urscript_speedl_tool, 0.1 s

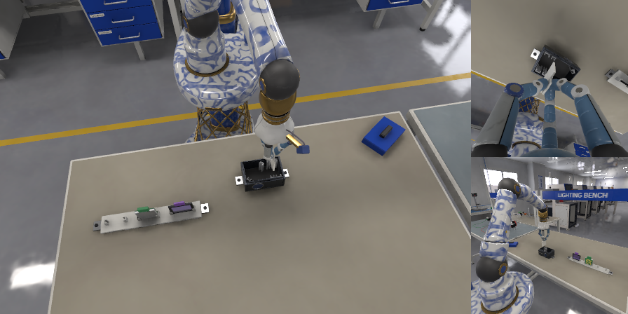R 70 659 410, 1 100 0, -99 1 -16, 0, tips 0 -11 146, 6 4 146, -5 4 146. Base. Camera 1663, -3 86 51, 100 4 0

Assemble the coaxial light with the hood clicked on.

speedl(in_tool([-0.001, 0.004, 0.070, 0.06, -0.10, 0.07]), a=5)
rq_move(237)
set_thumb([0.000, 0.000, 0.000])
set_index([0.000, 0.000, 0.000])
set_middle([0.000, 0.000, 0.000])
set_base([0.000, 0.000, 0.00])
